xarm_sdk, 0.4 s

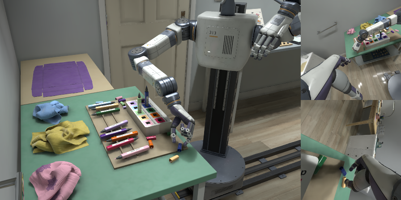R 687 -14 847, 66 2 -75, -25 95 -19, 16, tips 15 25 124, 15 69 125, 6 43 74, -10 40 66, -21 39 60. L 412 212 1162, -19 -9 -98, -87 47 12, 96, tips 15 12 123, 21 -106 124, 4 -106 125, -13 -107 122, -28 -104 102. Base. Camera 1511 245 1456, -81 -38 -45, -42 91 0
right.set_servo_cartesian([686.6, -13.6, 847.1, -165.7, 39.2, -156.0])
right.set_gripper_position(143)
right.move_thumb(15.1, 24.9, 124.4)
right.move_index(15.1, 69.0, 125.5)
right.move_middle(6.2, 43.2, 74.2)
right.move_ring(-10.2, 40.5, 66.3)
right.move_little(-21.1, 39.2, 59.8)
left.set_servo_cartesian([411.7, 211.8, 1162.4, 172.7, -9.7, -117.1])
left.set_gripper_position(850)
left.move_thumb(15.0, 12.0, 123.1)
left.move_index(21.1, -105.6, 124.2)
left.move_middle(4.0, -106.2, 125.3)
left.move_ring(-12.5, -106.9, 121.5)
left.move_little(-28.1, -104.4, 102.2)
base.move(0.0, 0.0, 0.0)

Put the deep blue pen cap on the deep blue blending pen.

right.set_servo_cartesian([686.6, -13.1, 837.7, -165.6, 37.8, -156.4])
right.set_gripper_position(102)
right.move_thumb(15.1, 29.9, 124.4)
right.move_index(15.1, 64.0, 125.5)
right.move_middle(6.1, 43.4, 74.5)
right.move_ring(-10.3, 40.5, 66.2)
right.move_little(-21.6, 39.0, 59.1)
left.set_servo_cartesian([411.7, 212.0, 1162.4, 172.7, -9.7, -117.1])
base.move(0.0, 0.1, 0.0)
